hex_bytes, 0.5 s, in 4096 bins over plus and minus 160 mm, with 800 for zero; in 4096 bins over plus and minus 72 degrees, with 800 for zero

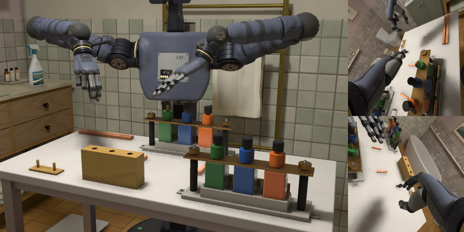R -259 234 1230, 0 100 0, 39 0 -92, 39, tips 15 20 124, 24 73 125, 6 74 126, -10 41 66, -22 39 60. L 36 242 1230, 1 100 -8, 95 2 31, 30, tips 55 -103 75, 27 -143 97, 5 -153 102, -18 -145 97, -40 -123 85. Base. Camera 1277, 0 24 97, 100 0 0

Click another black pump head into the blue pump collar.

8008008008008008009818008008008008008008008008008008008008008008008257AF90F83C79C3C2B07800800800800800800800800800800800800800800800800800800
